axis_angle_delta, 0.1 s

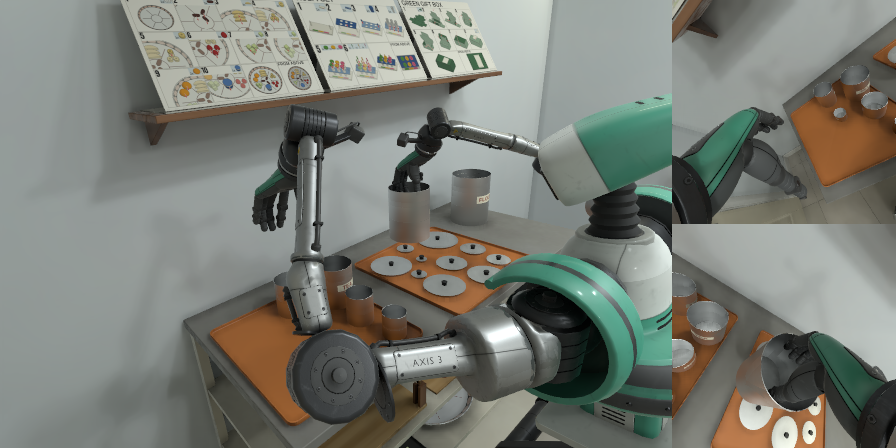R 564 -120 315, -9 2 -100, 99 -14 -9, 70, tips 17 14 128, 21 103 125, 2 95 130, -11 87 119, -18 34 62. L 446 342 394, 0 0 -100, -100 0 0, 96, tips 15 12 123, 21 -106 124, 4 -106 125, -13 -107 122, -28 -104 102. Base. Camera -119 687 664, 73 -57 -37, -64 -76 -7

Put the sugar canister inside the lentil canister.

right position: 1.6 -4.9 1.2; rotation: -0.17 0.00 -0.99 3.0; gripper: 9.6; thumb: 0.8 -3.5 -0.8; index: 0.0 0.0 0.0; middle: -0.2 1.5 -0.4; ring: -0.1 1.0 -0.2; little: 0.0 0.0 0.0
left position: 0.0 0.0 0.0
base: 0.0 0.0 0.0
